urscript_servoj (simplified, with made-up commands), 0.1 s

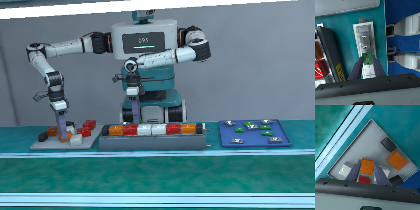R joints 87 69 -101 104 -95 77 -85, 427 -368 31, 0 0 -100, -86 -51 0, 45. L joints 89 7 -99 103 87 -81 4, 346 -39 55, 0 0 -100, -100 5 0, 33. Torso joints 296. Base. Camera 1877 176 659, -94 -7 -33, -5 100 -7
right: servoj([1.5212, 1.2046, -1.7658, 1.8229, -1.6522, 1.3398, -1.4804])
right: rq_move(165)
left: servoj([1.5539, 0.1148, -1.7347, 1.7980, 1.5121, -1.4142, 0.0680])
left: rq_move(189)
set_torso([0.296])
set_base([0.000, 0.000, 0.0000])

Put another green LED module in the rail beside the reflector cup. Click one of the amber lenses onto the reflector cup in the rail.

right: rq_move(185)
left: servoj([1.5453, 0.1137, -1.7424, 1.7948, 1.5025, -1.4073, 0.0680])
left: rq_move(255)
set_base([0.000, 0.000, 0.0001])
